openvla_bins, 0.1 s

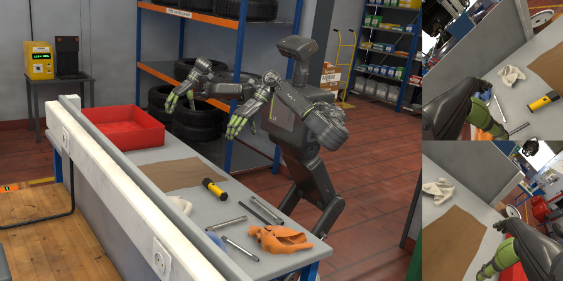R -132 -136 1869, -8 93 35, -84 13 -53, 96, tips 15 -12 123, 21 106 124, 4 106 125, -13 107 122, -28 104 102. L 112 -26 1547, -8 93 35, 84 -13 52, 96, tips 15 12 123, 21 -106 124, 4 -106 125, -13 -107 122, -28 -104 102. Base. Camera 1670, 8 -93 -36

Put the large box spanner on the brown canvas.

127 129 128 128 128 128 255 128 128 128 128 128 128 128 128 128 128 128 128 128 128 128 127 129 128 128 128 128 255 128 128 128 128 128 128 128 128 128 128 128 128 128 128 128 128 128 128
